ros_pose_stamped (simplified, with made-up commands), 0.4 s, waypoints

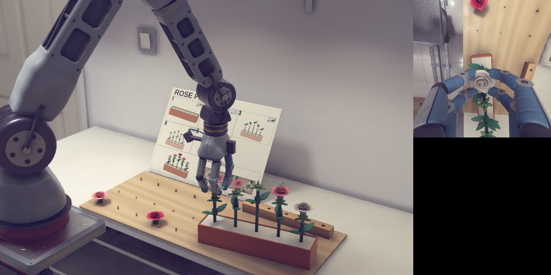R 629 -220 166, 0 1 -100, 99 12 0, 21, tips 19 -18 145, 18 20 145, -18 16 145, -18 -16 145. Base. Camera -416 -927 802, 76 53 -37, 57 -82 0
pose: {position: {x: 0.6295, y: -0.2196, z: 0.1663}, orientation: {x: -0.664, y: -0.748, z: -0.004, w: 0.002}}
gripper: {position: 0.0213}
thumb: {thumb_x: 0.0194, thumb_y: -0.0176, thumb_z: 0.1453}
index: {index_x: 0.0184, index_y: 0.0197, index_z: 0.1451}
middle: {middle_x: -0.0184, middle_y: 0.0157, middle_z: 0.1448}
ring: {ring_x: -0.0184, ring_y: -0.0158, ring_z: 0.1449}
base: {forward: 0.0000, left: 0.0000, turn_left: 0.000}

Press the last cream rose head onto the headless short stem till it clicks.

pose: {position: {x: 0.6295, y: -0.2197, z: 0.1635}, orientation: {x: -0.664, y: -0.748, z: -0.004, w: 0.001}}
gripper: {position: 0.0064}
thumb: {thumb_x: 0.0170, thumb_y: 0.0026, thumb_z: 0.1362}
index: {index_x: 0.0224, index_y: -0.0103, index_z: 0.1301}
middle: {middle_x: -0.0144, middle_y: -0.0083, middle_z: 0.1348}
ring: {ring_x: -0.0144, ring_y: 0.0092, ring_z: 0.1339}
base: {forward: 0.0000, left: -0.0001, turn_left: 0.000}
